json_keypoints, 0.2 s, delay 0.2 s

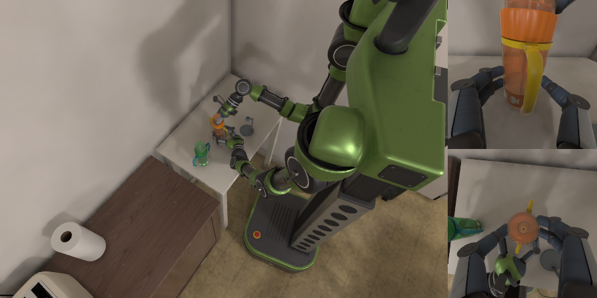R 524 -163 958, 46 -1 -89, -1 -100 0, 42, tips 0 -29 144, 12 30 146, -12 30 146. L 517 -161 850, 90 -41 -12, -42 -91 0, 55, tips 0 36 145, 12 -37 146, -12 -36 147. Camera 158 570 2048, 21 -46 -86, -92 -39 -2
{"right": {"points": [468.5, -162.6, 1064.2, 523.9, -132.1, 957.6, 523.6, -194.4, 957.8], "thumb": [0.0, -29.0, 143.9], "index": [11.5, 30.1, 146.0], "middle": [-11.5, 30.5, 145.5]}, "left": {"points": [409.1, -111.9, 864.7, 501.8, -195.6, 850.1, 533.0, -127.4, 850.0], "thumb": [0.0, 35.6, 145.2], "index": [11.5, -36.6, 146.1], "middle": [-11.5, -36.4, 146.7]}}

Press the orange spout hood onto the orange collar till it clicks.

{"right": {"points": [470.2, -163.5, 1060.1, 524.0, -140.0, 952.7, 523.7, -187.6, 952.7], "thumb": [0.0, -4.3, 135.7], "index": [11.5, 8.5, 140.5], "middle": [-11.5, 8.7, 140.4]}, "left": {"points": [408.5, -112.1, 864.6, 504.2, -189.1, 850.1, 529.3, -134.5, 850.2], "thumb": [0.0, 11.7, 139.6], "index": [11.5, -16.4, 141.4], "middle": [-11.5, -15.6, 142.6]}}
